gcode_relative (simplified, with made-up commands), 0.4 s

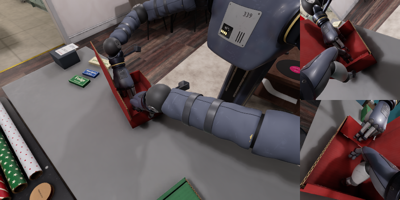R 520 -137 17, 1 1 -100, 8 100 1, 73, tips 15 3 124, 24 91 125, 6 91 125, -10 40 66, -21 39 59. L 505 10 47, 0 -2 -100, -6 100 -2, 31, tips 15 -27 124, 24 -72 125, 6 -73 125, -10 -40 63, -21 -40 56. Base. Camera 644 337 526, -28 -59 -75, -88 47 -5

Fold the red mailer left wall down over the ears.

T1 G91 G1 X0.0 Y0.0 Z0.0 A0.0 B0.0 C0.0 S70.1
T1 M100 (thumb) 0.9 -0.2 -0.7
T1 M100 (middle) -0.8 -1.1 0.5
T2 G91 G1 X0.0 Y4.2 Z-0.9 A2.6 B-0.1 C-0.1 S12.3
T2 M100 (thumb) 0.1 -1.4 -0.5
T2 M100 (index) 0.2 1.3 -0.2
T2 M100 (middle) 0.1 1.3 -0.6
